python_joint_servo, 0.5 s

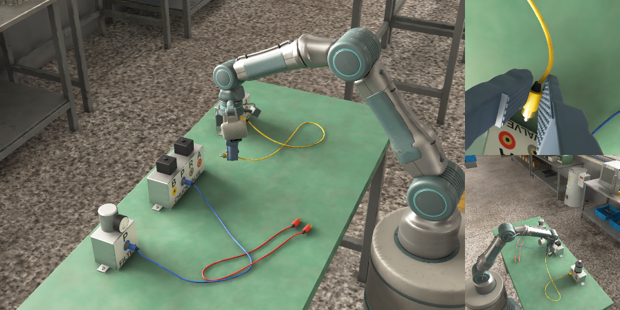R joints -5 33 85 9 67 -33, 607 85 80, -10 14 -99, -56 81 17, 12. Torso joints 21. Base. Camera -301 1374 1180, 47 -67 -57, -82 -57 -1
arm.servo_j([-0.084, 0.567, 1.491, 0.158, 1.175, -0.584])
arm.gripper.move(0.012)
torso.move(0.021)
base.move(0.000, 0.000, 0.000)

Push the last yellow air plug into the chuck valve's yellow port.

arm.servo_j([-0.334, 0.508, 1.581, 0.069, 1.058, 0.007])
arm.gripper.move(0.000)
